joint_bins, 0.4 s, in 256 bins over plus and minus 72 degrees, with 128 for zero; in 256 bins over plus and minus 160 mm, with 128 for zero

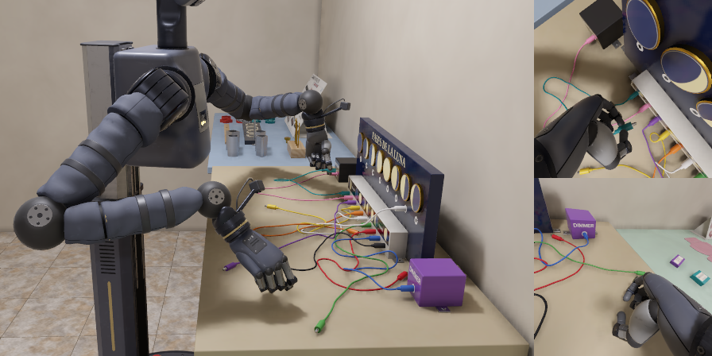R joints -43 43 13 143 10 -65 79, 335 -329 26, 22 26 -94, 77 -64 0, 10, tips 17 29 107, 18 65 107, 7 43 74, -10 40 66, -21 39 59. L joints 30 61 -34 124 62 -92 142, 459 257 98, 25 -64 -73, -5 -76 65, 0, tips 18 -35 106, 18 -56 108, 7 -45 62, -10 -42 56, -22 -41 51. Torso joints 698. Base. Camera 375 -1307 558, -6 95 -30, 100 8 2

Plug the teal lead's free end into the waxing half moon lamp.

128 128 128 128 128 128 128 26 128 128 128 128 128 128 128 128 128 128 128 128 128 128 128 138 109 124 122 119 117 152 0 128 128 128 128 128 128 128 128 128 128 128 128 128 128 128 128 128 128 128
